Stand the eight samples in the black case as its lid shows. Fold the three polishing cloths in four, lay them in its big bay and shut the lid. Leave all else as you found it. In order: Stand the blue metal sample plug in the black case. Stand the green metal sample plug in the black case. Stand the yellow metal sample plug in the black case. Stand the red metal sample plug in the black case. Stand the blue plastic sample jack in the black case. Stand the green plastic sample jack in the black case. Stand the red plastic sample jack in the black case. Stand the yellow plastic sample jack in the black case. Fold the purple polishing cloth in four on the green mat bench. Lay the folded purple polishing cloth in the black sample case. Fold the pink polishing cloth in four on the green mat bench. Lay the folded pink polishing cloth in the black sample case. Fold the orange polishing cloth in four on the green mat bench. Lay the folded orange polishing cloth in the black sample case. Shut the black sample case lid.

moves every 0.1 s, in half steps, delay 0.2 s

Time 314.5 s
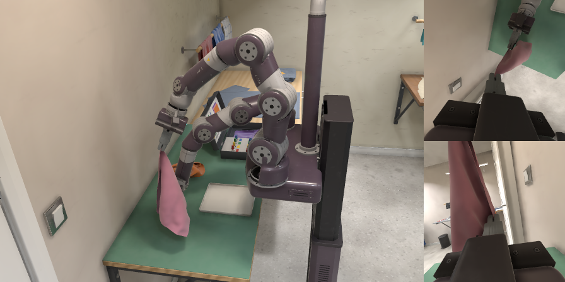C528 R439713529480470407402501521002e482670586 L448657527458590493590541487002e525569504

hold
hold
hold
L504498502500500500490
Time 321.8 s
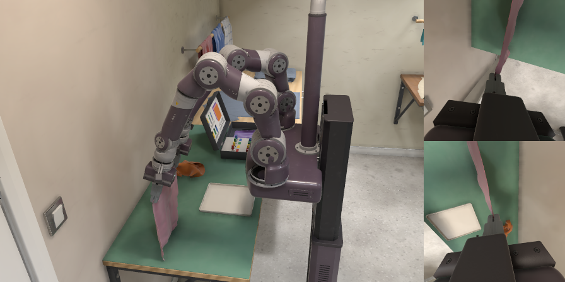C528 R454699564479596517405476520002e513597573 L441699507473596494594525479002e494585505

R569540488496500484500 L567540488496500486500
R565542488496500484500 L565542488496500484500
R561542489496500484500 L561544487496500484500
R559544489496502484500 L561544487496500484500
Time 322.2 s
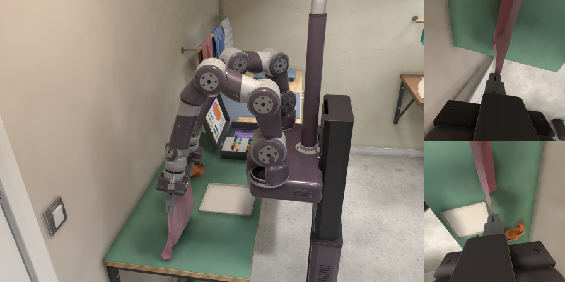C528 R467708561489598514403486520002e514599571 L454708504482598491596516479002e494589505

R561544489496500484500 L563546487498500484500
R563544489496500486500 L563546489498500484500
R563544489497500488500 L561546489497500488500
R561546489497500488500 L559546489497500490500
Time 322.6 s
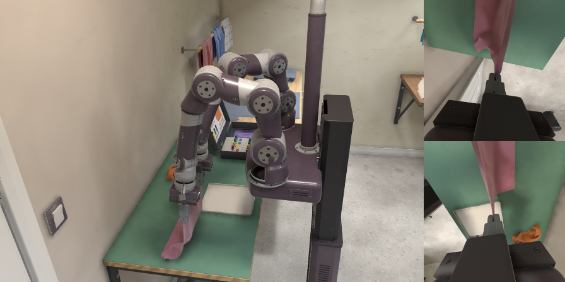C528 R479718558499599513402497521002e513603568 L466718501493599490598505479002e492595505

R557546489497500490500 L557546489497500492500
R557546491497500492500 L555546489499500492500
R557542489497500492500 L555542489499502492500
R555536489497500490500 L555536489497500490500
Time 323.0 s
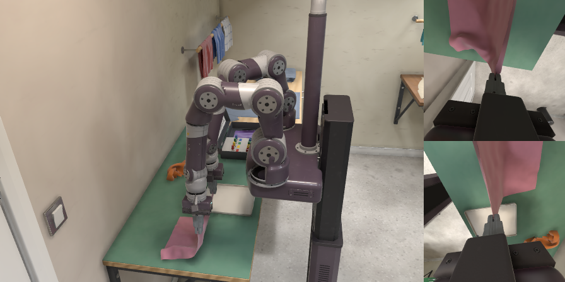C528 R491728556506599511402504521002e512608564 L478729499499599488598498479002e494604504

R545528493497500488500 L547526490497500490500
R534518496497500490500 L534516494497500492500
R520508498 L520508498
L508502501500500498500
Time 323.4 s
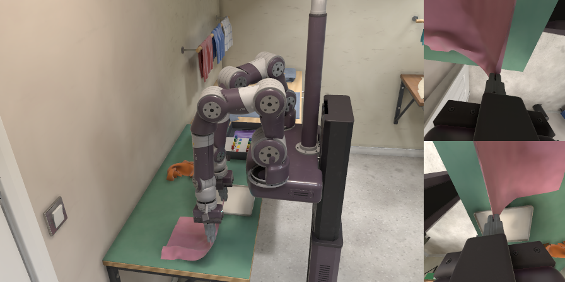C528 R500734554513599510403511521002e512612561 L487735497506599487597492478002e495610504

hold
hold
hold
hold
